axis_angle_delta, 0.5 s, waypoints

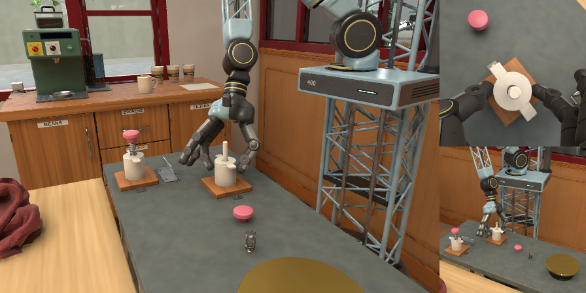R 597 60 63, 38 31 -87, 66 -75 2, 56, tips 0 -41 176, 30 100 174, 0 38 178, -30 106 172. Camera 1034 708 393, -51 -79 -34, -84 55 -2

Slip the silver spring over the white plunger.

position: 0.6 1.5 5.5; rotation: -0.01 -0.04 -1.00 0.8; gripper: 6.4; thumb: 0.0 -0.4 0.0; index: 0.0 2.4 -1.6; middle: 0.0 0.4 0.0; ring: 0.0 1.8 -1.3
